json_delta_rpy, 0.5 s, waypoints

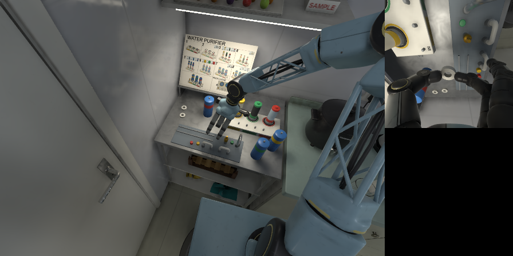R 623 223 932, 10 18 -98, -97 24 -6, 25, tips 0 -27 158, 30 94 176, 0 22 160, -30 94 176. Base. Camera 11 222 1674, 57 15 -81, 25 -97 0

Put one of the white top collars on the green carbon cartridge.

{"arm": {"position": {"x": 110.0, "y": -143.8, "z": 55.2}, "rotation": {"roll": 0.4, "pitch": -2.1, "yaw": -9.9}, "grip": 0.07, "thumb": {"thumb_x": 0.0, "thumb_y": 7.0, "thumb_z": -3.2}, "index": {"index_x": 0.0, "index_y": -0.4, "index_z": 0.2}, "middle": {"middle_x": 0.0, "middle_y": -9.4, "middle_z": -3.7}, "ring": {"ring_x": 0.0, "ring_y": 0.6, "ring_z": 0.1}}, "base": {"forward": 0.2, "left": 0.0, "turn_left": 0.0}}
